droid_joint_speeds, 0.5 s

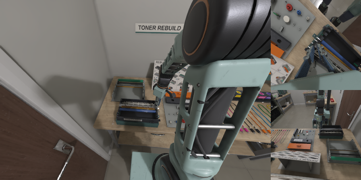R joints -22 15 -22 124 8 43 -60, 408 14 1023, 0 -1 -100, -82 57 0, 15. Torso joints 422. Base. Camera 1 142 1561, 71 6 -70, 8 -100 0

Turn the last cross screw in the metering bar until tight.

[0.40, 0.02, 0.44, 0.04, -0.15, -0.10, -2.09, 0.89, 0.000, 0.000, 0.000, 0.000]
